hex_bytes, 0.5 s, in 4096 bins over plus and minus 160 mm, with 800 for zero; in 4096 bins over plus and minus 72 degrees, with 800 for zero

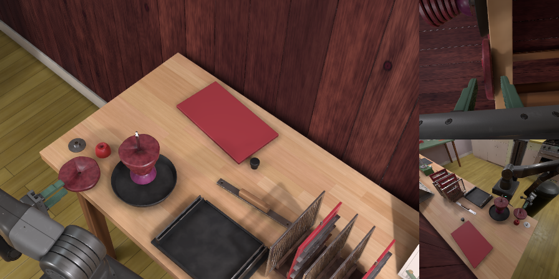R -446 1413 907, 68 -1 73, 0 100 1, 37. Base. Camera 1420, 0 79 61, 100 0 0

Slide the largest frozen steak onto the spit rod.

80C80C8B1800800800A99800800800
